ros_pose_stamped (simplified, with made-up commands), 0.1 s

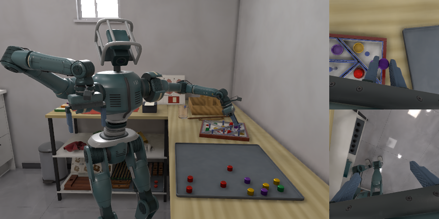R 383 -291 291, 0 0 -100, 0 -100 0, 110. L 339 657 109, 43 26 -86, 53 -85 1, 24. Base. Camera 1216 -552 583, -78 57 -26, 59 81 1
right_pose: {position: {x: 0.3825, y: -0.2909, z: 0.2914}, orientation: {x: -1.000, y: 0.000, z: 0.000, w: 0.001}}
right_gripper: {position: 0.1100}
left_pose: {position: {x: 0.3386, y: 0.6568, z: 0.1089}, orientation: {x: -0.928, y: -0.266, z: -0.252, w: 0.068}}
left_gripper: {position: 0.0237}
base: {forward: 0.0000, left: 0.0000, turn_left: 0.000}

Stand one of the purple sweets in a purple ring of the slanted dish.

right_pose: {position: {x: 0.3825, y: -0.2909, z: 0.2914}, orientation: {x: -1.000, y: 0.000, z: 0.000, w: 0.000}}
left_pose: {position: {x: 0.3080, y: 0.7044, z: 0.1083}, orientation: {x: -0.924, y: -0.277, z: -0.252, w: 0.073}}
left_gripper: {position: 0.0224}
base: {forward: 0.0000, left: -0.0001, turn_left: 0.000}
